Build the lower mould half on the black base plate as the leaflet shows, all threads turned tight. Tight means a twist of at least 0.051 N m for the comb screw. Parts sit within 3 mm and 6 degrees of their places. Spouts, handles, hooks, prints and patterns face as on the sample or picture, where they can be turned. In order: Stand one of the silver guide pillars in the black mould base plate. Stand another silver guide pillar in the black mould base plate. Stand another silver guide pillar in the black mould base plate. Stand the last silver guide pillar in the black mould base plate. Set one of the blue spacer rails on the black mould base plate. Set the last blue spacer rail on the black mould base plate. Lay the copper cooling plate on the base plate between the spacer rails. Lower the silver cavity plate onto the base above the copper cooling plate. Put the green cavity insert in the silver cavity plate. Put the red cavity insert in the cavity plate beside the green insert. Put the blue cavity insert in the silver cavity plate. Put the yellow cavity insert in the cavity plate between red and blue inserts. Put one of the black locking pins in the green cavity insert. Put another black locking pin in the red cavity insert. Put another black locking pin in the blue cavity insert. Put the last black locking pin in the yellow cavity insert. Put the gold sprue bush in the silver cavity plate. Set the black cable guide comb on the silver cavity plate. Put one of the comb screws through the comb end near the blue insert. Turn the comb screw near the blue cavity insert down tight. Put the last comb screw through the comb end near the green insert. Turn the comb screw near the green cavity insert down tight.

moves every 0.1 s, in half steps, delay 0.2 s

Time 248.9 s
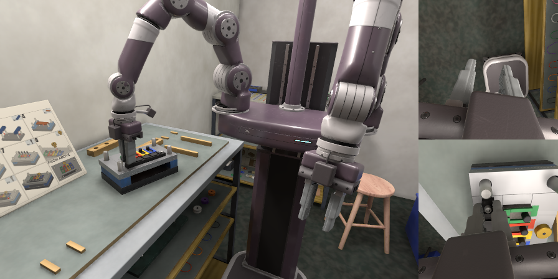C521 R435594429500600501414499551014e471479445 L550585348485598484429501570036e577469388

R502496500500384498500
R502498500500384498500
R502498502498384500500
R502498502498384500500
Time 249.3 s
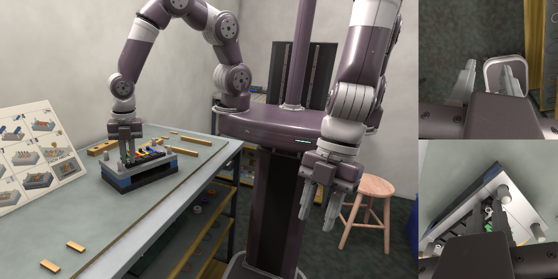C521 R435594429500600501406500466014e471479445 L550585348485598484429501570036e577469388

R502498502500384500500
R502498502500386498500
R502498500500402498500
R502498500500426500486
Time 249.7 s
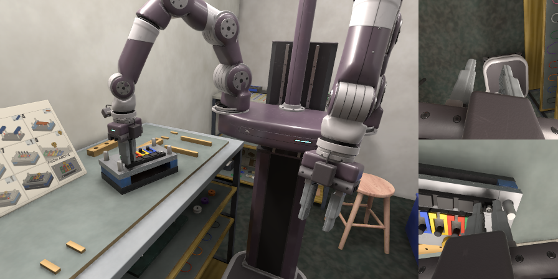C521 R435594429499600501467501406014e471479445 L550585349485598484429501570036e577469388

R502498502500460500500
R502498502500486500500
hold
R502498502498506500500
